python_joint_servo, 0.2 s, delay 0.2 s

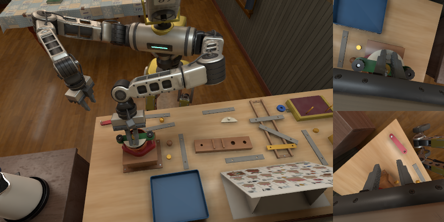R joints 132 54 -124 112 -68 84 143, 398 -250 223, 0 0 -100, -100 7 0, 36. L joints 111 5 -105 80 -92 83 93, 526 -4 217, 40 14 -91, 33 -94 0, 12. Torso joints 384. Base. Camera 776 206 827, -55 -16 -82, -22 97 -4
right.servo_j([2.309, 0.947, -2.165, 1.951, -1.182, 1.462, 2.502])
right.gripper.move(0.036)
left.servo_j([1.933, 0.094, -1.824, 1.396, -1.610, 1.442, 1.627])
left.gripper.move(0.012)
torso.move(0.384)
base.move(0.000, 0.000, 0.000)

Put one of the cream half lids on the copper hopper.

left.servo_j([1.913, 0.096, -1.839, 1.413, -1.631, 1.423, 1.648])
left.gripper.move(0.000)
